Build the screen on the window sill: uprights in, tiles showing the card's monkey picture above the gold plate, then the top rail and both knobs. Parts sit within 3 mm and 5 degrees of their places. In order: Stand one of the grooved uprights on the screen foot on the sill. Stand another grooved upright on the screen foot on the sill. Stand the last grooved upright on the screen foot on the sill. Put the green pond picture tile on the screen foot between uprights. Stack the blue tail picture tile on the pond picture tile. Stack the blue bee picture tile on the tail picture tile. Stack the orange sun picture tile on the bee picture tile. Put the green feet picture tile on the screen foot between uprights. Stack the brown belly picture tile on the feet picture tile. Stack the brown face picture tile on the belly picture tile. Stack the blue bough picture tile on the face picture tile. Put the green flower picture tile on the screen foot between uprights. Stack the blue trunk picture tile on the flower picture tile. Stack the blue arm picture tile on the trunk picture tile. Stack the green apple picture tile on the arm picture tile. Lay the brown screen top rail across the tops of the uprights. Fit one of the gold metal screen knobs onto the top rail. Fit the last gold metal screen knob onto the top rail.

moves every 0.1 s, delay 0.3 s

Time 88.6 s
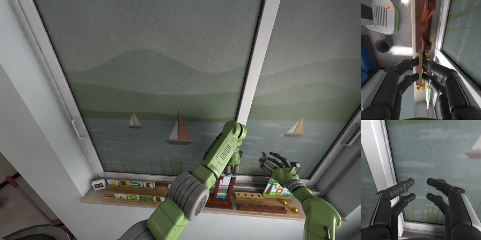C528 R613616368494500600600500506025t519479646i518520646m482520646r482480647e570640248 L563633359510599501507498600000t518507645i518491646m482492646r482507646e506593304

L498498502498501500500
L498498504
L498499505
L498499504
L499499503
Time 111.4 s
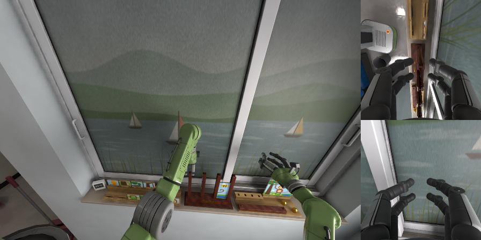C528 R613617368494500600600500506025t519479646i518520646m482520646r482480647e570639247 L506638367501600508507492599032t518524647i518477647m482477647r482524647e477609298

L445515506
L445518507
L446518507499500501500
L446519507
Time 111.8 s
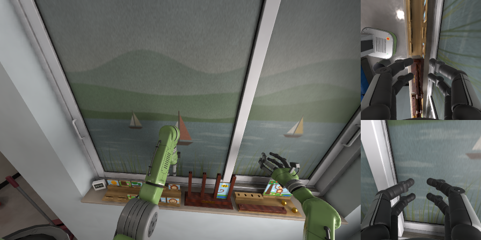C528 R613617368494500600600500506025t519479646i518520646m482520646r482480647e570639247 L480643370501600508507492599032t518524647i518477647m482477647r482524647e467613296

L447519507499500500500
L446519507
L446518507
L447518506500499501500
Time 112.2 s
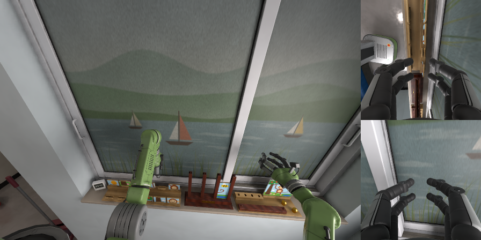C528 R613617368494500600600500506025t519479646i518520646m482520646r482480647e570639247 L457652373501600506508494600032t518524647i518477647m482477647r482524647e458618297

L447518506
L447518507499500501500
L447518507
L447518507
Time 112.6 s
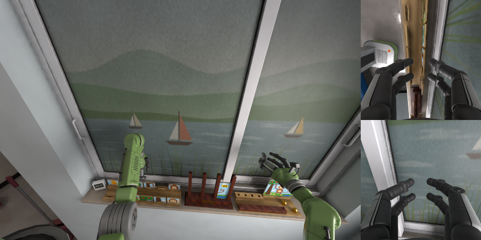C528 R613617368494500600600500506025t519479646i518520646m482520646r482480647e570639247 L438659376501600506507494600032t518524647i518477647m482477647r482524647e449621300

L447518507
L447518507500500501500
L448518507
L452518506
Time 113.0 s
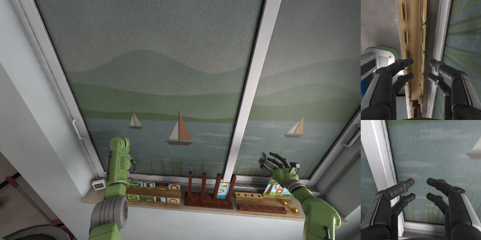C528 R613617368494500600600500506025t519479646i518520646m482520646r482480647e570639247 L413668380501600504507496600032t518524647i518477647m482477647r482524647e439621305

L456518505
L464516504500500501500
L473513504e483470512
L483509502
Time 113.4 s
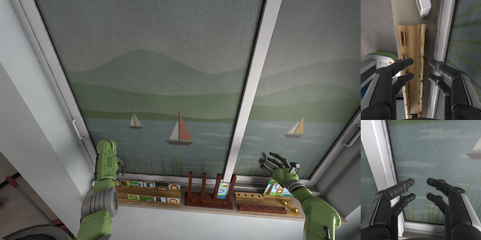C528 R613617368494500600600500506025t519479646i518520646m482520646r482480647e571639247 L395675382501600503507497600032t518524647i518477647m482477647r482524647e428617310

L491504501
L496502499
hold
L501499499
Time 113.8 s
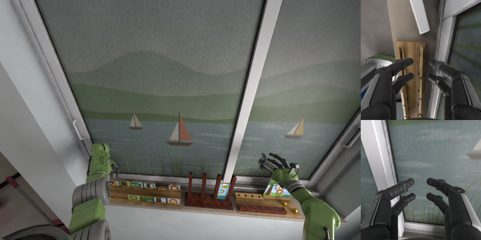C528 R613618368494500600600500506025t519479646i518520646m482520646r482480647e571639247 L386681383501600503507497600032t518524647i518477647m482477647r482524647e423610314

hold
hold
hold
hold
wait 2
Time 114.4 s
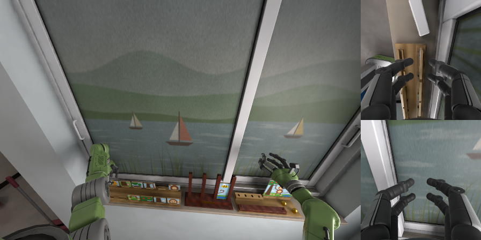C528 R613618368494500600600500506025t519479646i518520646m482520646r482480647e570639247 L385681384500600503507497600032t518524647i518477647m482477647r482524647e422610314

hold
hold
L503498498
L504498498
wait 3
L500502499t500494500i500505500m500505500r500494500
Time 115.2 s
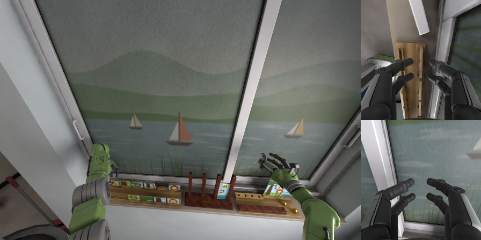C528 R613618368494500600600500506025t519479646i518520646m482520646r482480647e570639247 L386681384500600503507497600032t518524647i518477647m482477647r482524647e423611314

L500506499
L500511499t500494500i500505500m500505500
L501514499t500494500i500505500m500505500r500494500
L501512499t500495500i500505500m500505500r500494500
L501509499t500494500i500505500m500505500r500494500
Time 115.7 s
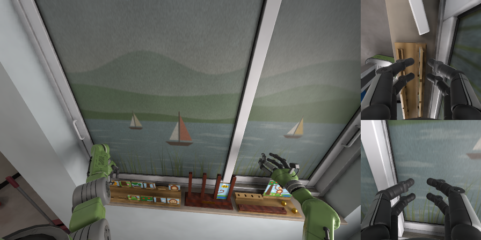C528 R613618368494500600600500506025t519479646i518520646m482520646r482480647e570639247 L386683384500600503507497600023t518519647i518480647m482480647r482519647e422611314

Lt500494500i500506500m500505500r500494500
L500500498t500495500i500505500m500505500r500494500
Lt500494500i500506500m500505500r500494500
Lt500495500i500506500m500505500r500494500
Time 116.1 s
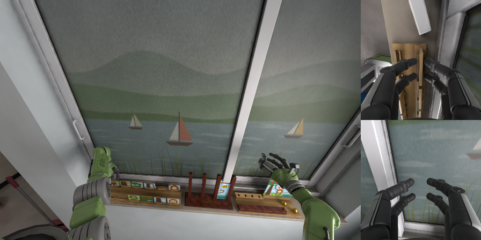C528 R613618368494500600600500506025t519479646i518520646m482520646r482480647e570639247 L386688384500600503507497600011t518512647i518486647m482486647r482513647e422612315

Lt500498499i500502499m500502499r500497499
Lt500491495i500514493m500514493r500486493
Lt500483490i500526485m500525486r500475485
L501498499t500478487i500532480m500532481r500469480
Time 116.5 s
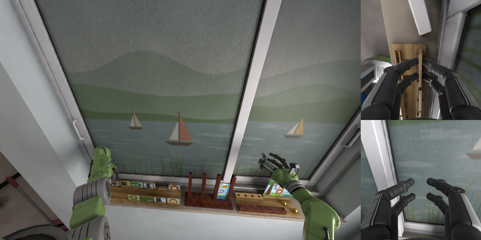C528 R613618368494500600600500506025t519479646i518520646m482520646r482480647e570639247 L386688384500600503507497600003t518508648i518489648m482489648r482508648e422612315

L501493498
L501487498
L501478498m500530482
L502469498
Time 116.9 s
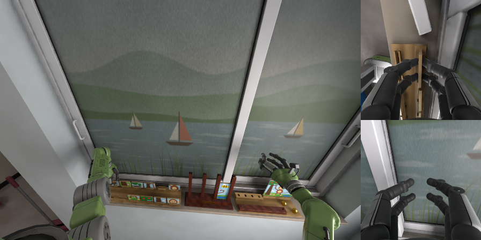C528 R613618368494500600600500506025t519479646i518520646m482520646r482480647e571639247 L386688384500600503507497600000t518506646i518491646m482491646r482507646e422612315

L506462497
L513461496
L524465494
L534471492501500499500
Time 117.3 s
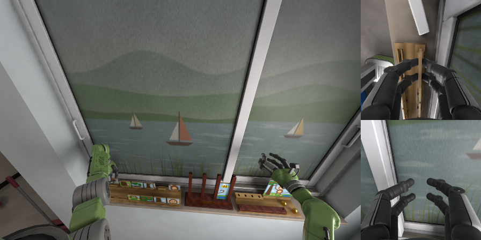C528 R613618368494500600600500506025t519479646i518520646m482520646r482480647e570639247 L386678384500600504507496600000t518506646i518491646m482491646r482507646e423610313

L545477490
L551480488
L554482487501500500500
L555483487e527502483
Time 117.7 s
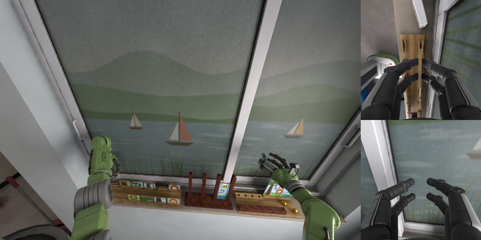C528 R613618368494500600600500506025t519479646i518520646m482520646r482480647e571639247 L397665382500600505507495600000t518506646i518491646m482491646r482507646e431611308

L554484488500500499500
L554483488500500499500
L554483488501500499500
L554483488
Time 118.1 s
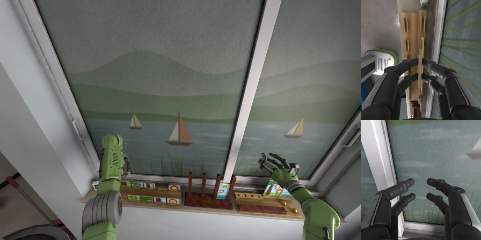C528 R613618368494500600600500506025t519479646i518520646m482520646r482480647e570639247 L421657377500600507507493600000t518506646i518491646m482491646r482507646e442613300

L553484488500500499500
L554484488500500499500
L554484488501500499500
L553483488
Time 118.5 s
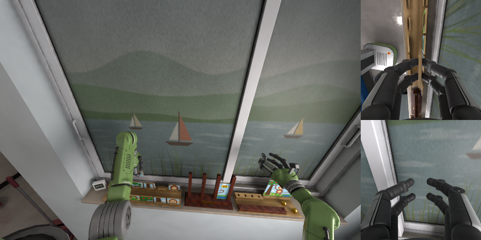C528 R613618368494500600600500506025t519479646i518520646m482520646r482480647e570639247 L443650373500600509507491599000t518506646i518491646m482491646r482507646e452613295

L553483488
L553483488501501500500
L553484488
L553485489501500499500
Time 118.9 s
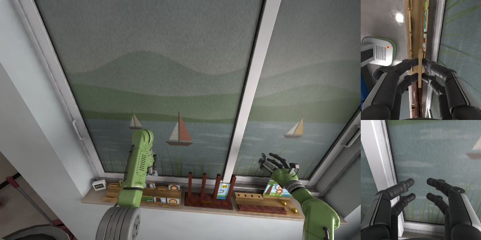C528 R613618368494500600600500506025t519479646i518520646m482520646r482480647e570639247 L466643368501599510507490599000t518506646i518491646m482491646r482507646e460611291

L553488491500500498500
L554491492499500498500
L554494494498500497500
L554496495498500497500
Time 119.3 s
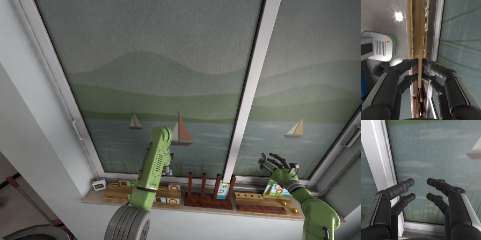C528 R613618368495500600600500505025t519479646i518520646m482520646r482480647e570639247 L485637365501599512507488599000t518506646i518491646m482491646r482507646e468608290

L554498495497500497500
L554498495497500497500e525490511
L554498495498500497500e525486510
L555497495498501496500e527489511
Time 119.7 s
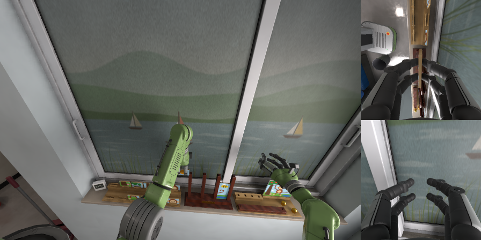C528 R613618368495500600600500505025t519479646i518520646m482520646r482480647e570639247 L509635363503600509507491599000t518506646i518491646m482491646r482507646e478605294

Re501502502 L555497495498501496500e528488512
L554498496498500497500e529489512
L552498497499500497500e530489511
Re501500502 L550498498499500497500e530492512
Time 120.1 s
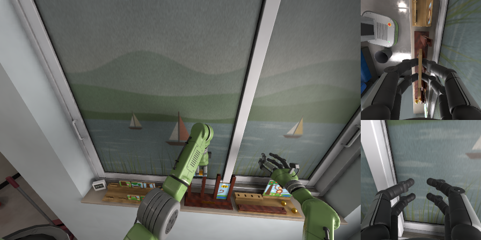C528 R613618368495500600600500505025t519479646i518520646m482520646r482480647e570639247 L532634361507600505507495600000t518506646i518491646m482491646r482507646e489599299

L543498498499500497500
L534499499
L521499500
L511499500
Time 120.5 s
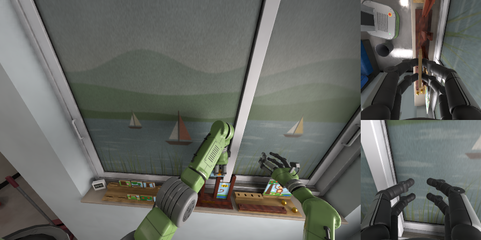C528 R613617368495500600600500505025t519479646i518520646m482520646r482480647e570639247 L554633360509600501507498600000t518506646i518491646m482491646r482507646e502593303

L504499500
hold
hold
hold
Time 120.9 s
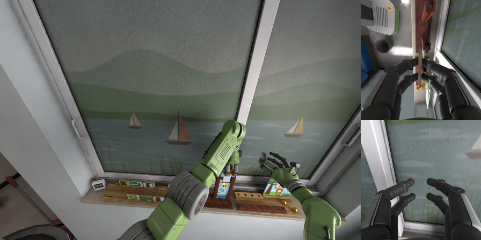C528 R612617368494500600600500506025t519479646i518520646m482520646r482480647e569639247 L563633360510599501507498600000t518506646i518491646m482491646r482507646e506591304

hold
hold
hold
hold
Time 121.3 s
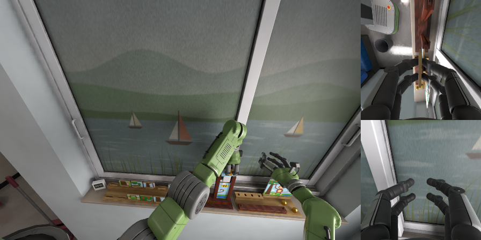C528 R613617368494500600600500506025t519479646i518520646m482520646r482480647e570639247 L564633360511599502507498600000t518506646i518491646m482491646r482507646e506592305

hold
hold
hold
L496500499
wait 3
L498499499
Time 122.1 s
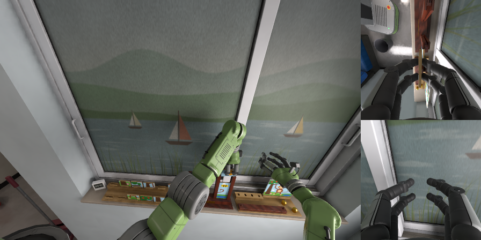C528 R613617368494500600600500506025t519479646i518520646m482520646r482480647e570639247 L563633360511599502507498600000t518506646i518491646m482491646r482507646e506592304

L498499501
L498499502499500500500
L498500503498500500500
L498500504
L498500505499501499500
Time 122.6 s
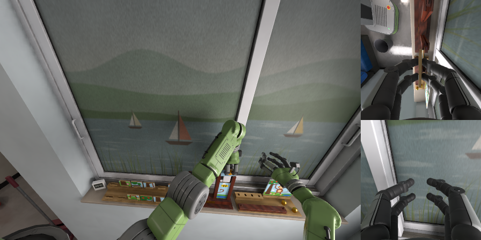C528 R613617368494500600600500506025t519479646i518520646m482520646r482480647e570639247 L563633361510599501507498600000t518506646i518491646m482491646r482507646e506591305

L498500505499501499500
L498501503
L498502501499500500500
L498503500
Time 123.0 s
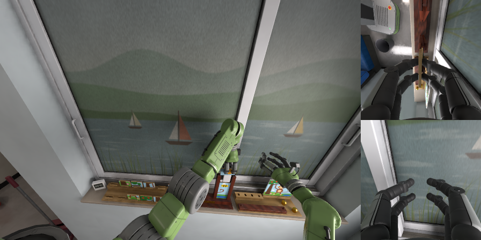C528 R613617368494500600600500506025t519479646i518520646m482520646r482480647e570639247 L563633363511599499508500600000t518506646i518491646m482491646r482507646e506590307

L497503500
L495502499
L494501499
L495502499500500502500
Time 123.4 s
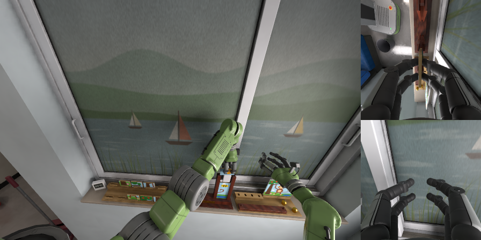C528 R613617368494500600600500506025t519479646i518520646m482520646r482480647e570639247 L563635364511599498508501600000t518506646i518491646m482491646r482507646e506590308

L498503499500500504500
L500504498501500505500
L501504498501500505500
L501504499500500504500
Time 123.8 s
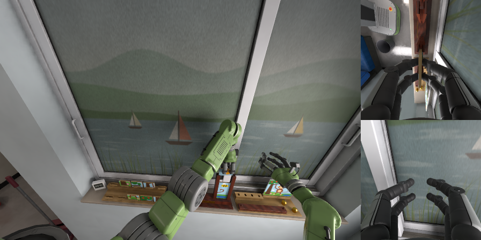C528 R613617368494500600600500506025t519479646i518520646m482520646r482480647e570639247 L562636364508600498508502600000t518506646i518491646m482491646r482506646e507589308

L500504499500500503500
L500504498
L500503498501500501500
hold
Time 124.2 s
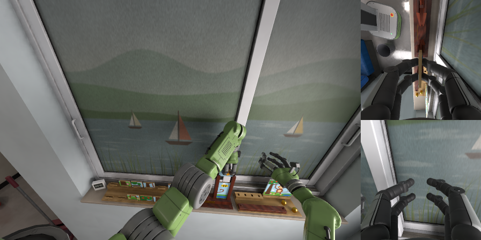C528 R613617368494500600600500506025t519479646i518520646m482520646r482480647e569639247 L563638364502600498508502600000t518506646i518491646m482491646r482507646e509587309

hold
hold
L498503498t500485492i500525487m500524487r500477487
L498508498501500500500t500489495i500519491m500519491r500482491
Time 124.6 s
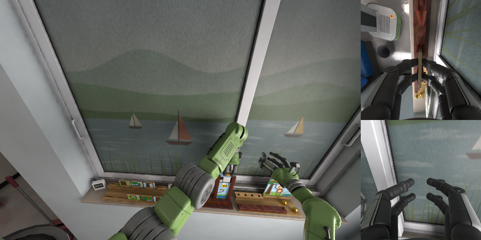C528 R613617368494500600600500506025t519479646i518520646m482520646r482480647e569639247 L563639364501600499508501600000t518506646i518491646m482491646r482507646e510587309

L498515498502500500500t500491496i500516493m500515493r500486493
L498519498503500500500t500493497i500513495m500512495r500488495
L498520497503500500500t500494497i500511495m500510495r500490495
L498517497503500500500t500495498i500510496m500509496r500491496
L498511498t500495498i500509496m500508497r500492497
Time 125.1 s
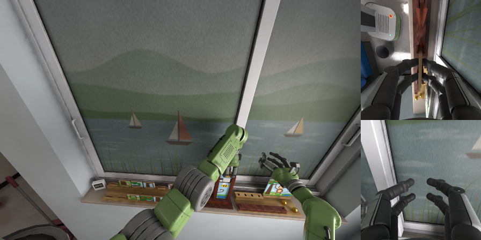C528 R613617368494500600600500506025t519479646i518520646m482520646r482480647e570639247 L563644364501600500508499600001t518507646i518490646m482491646r482507647e510592307

L498506498t500496498i500507497m500507497r500493497
Lr500494497
Li500506497m500506497
Lm500505498
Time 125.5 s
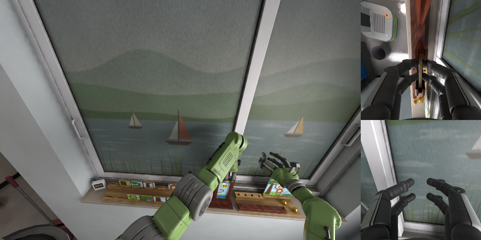C528 R613617368494500600600500506025t519479646i518520646m482520646r482480647e570639247 L563650364500600503508497600002t518508647i518490647m482490646r482508647e509597306

Lt500496499i500506498r500494498
Lt500497499i500504499m500504499r500496499
Lt500499500i500502500m500502500r500499500
L498497499t500501500i500500499m500500499r500501500
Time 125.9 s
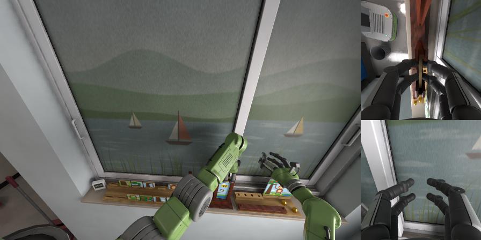C528 R613617368494500600600500506025t519479646i518520646m482520646r482480647e570639247 L563651363500600504508496600003t518508647i518490647m482490646r482508647e509597306

L498490499t500502500i500499500m500499500
L497483499t500502499i500498499m500498499r500502499
L493475500t500502500i500497500m500497500r500502500
L486473500t500506500i500494500m500494500r500506500
L474475500t500511500i500489500m500489500r500511500
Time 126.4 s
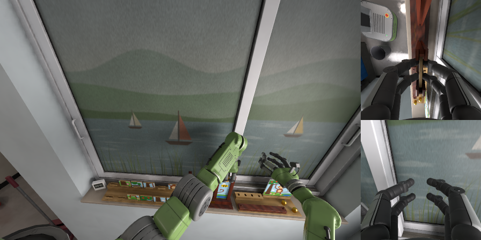C528 R613617368494500600600500506025t519479646i518520646m482520646r482480647e569639247 L563648364500600504508496600006t518510647i518489647m482489646r482510647e509596306

L462482501t500511500m500490500r500512500
L452490502501499501500
Re501500503 L446497502e469507492
L444501502501500500500
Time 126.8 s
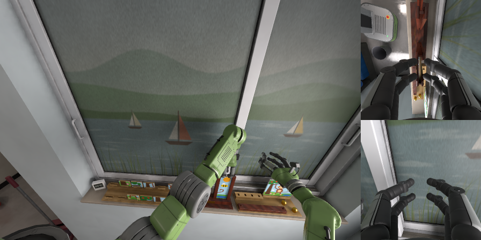C528 R612617368494500600600500506025t519479646i518520646m482520646r482480647e569639247 L556638364501600504508496600021t518518647i518481646m482481646r482517647e503594305

L444501502
L444502502500500501500
L444501503501500501500
L443501503
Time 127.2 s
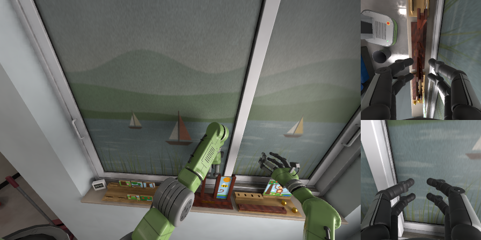C528 R613617368494500600600500506025t519479646i518520646m482520646r482480647e570639247 L535637365501600506507494600030t518523647i518477646m482476646r482523647e490598300

L443502503
L445505502500500501500
L447508501
Re501499501 L449514500e479518494
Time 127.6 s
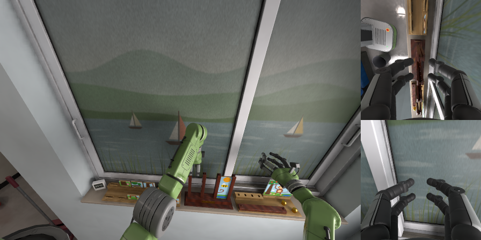C528 R613617368494500600600500506025t519479646i518520646m482520646r482480647e570639247 L512637367501600508507492599030t518523647i518477646m482476646r482524647e477601296

L451521499
L453527498
L454530497499500501500
L456532496
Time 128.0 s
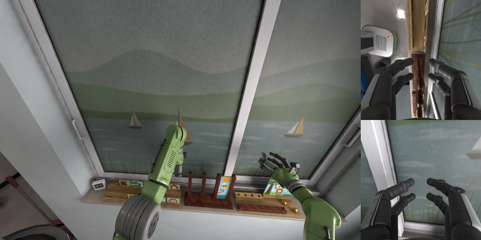C528 R613616368494500600600500506025t519479646i518520646m482520646r482480647e570639247 L491641367501600508507492599030t518523647i518477646m482476646r482524647e468607293

L456532496
L456531497499499500500
L456532497
L456532497499500501500
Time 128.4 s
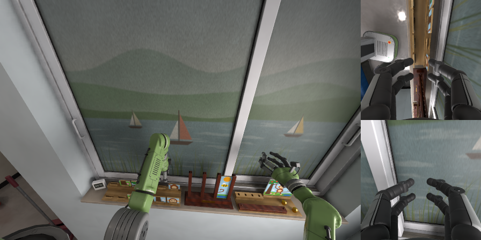C528 R613616368494500600600500506025t519479646i518520646m482520646r482480647e570638247 L472654366501600507507493599030t518523647i518477646m482476646r482524647e461615288

L456532496499500501500
L456531497
L457530497499500500500
L459528497
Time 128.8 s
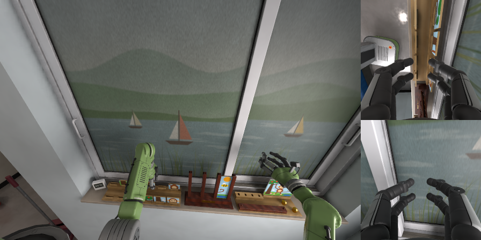C528 R613616368494500600600500506025t519479646i518520646m482520646r482480647e570638248 L453668365500600505507495600030t518523647i518477646m482476646r482524647e455622287

L462525497500500501500
L469521497
L476515497
L484509497
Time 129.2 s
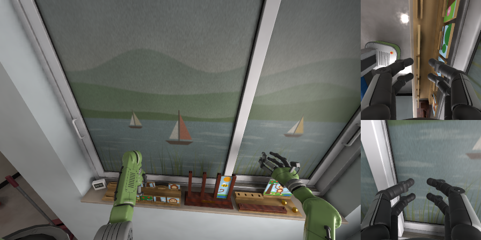C528 R613616368494500600600500506025t519479646i518520646m482520646r482480647e570638248 L436681364501600503507497600030t518523647i518477646m482476646r482524647e449626287

L491504498
L496502499
hold
hold
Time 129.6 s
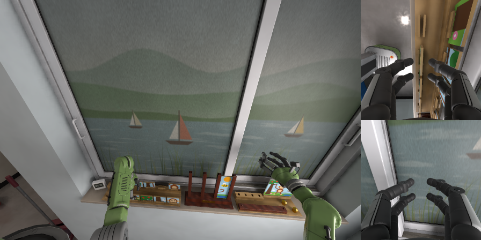C528 R613616368494500600600500506025t519479646i518520646m482520646r482480647e571638247 L427687364500600503507497600030t518523647i518477646m482476646r482524647e447628287

hold
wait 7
L501499499
hold
L501499499
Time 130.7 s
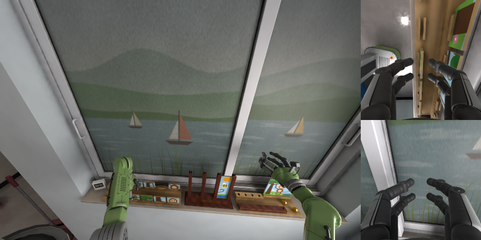C528 R613616368494500600600500506025t519479646i518520646m482520646r482480647e570638247 L426687364500600504507496600030t518523647i518477646m482476646r482524647e447628287

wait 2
L500503499t500497500i500502501m500502501r500497500
L500507500t500494500i500504501m500504501r500494500
L500512501i500505500
L500515501t500494500i500506500m500506500r500494500
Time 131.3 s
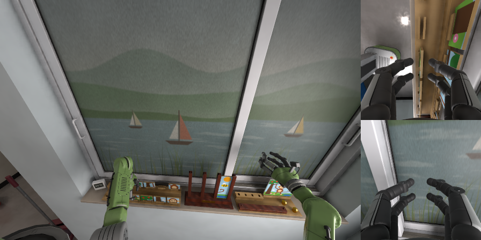C528 R613616368494500600600500506025t519479646i518520646m482520646r482480647e570638248 L426687364500600504507496600030t518523647i518477646m482476646r482524647e447628287

L500514499t500494500i500506500m500506500r500494500
L500510499500500500500t500494500i500506500m500506500r500494500
L500505499t500494500i500506500m500506500r500494500
Lt500494500i500506500m500506500r500494500
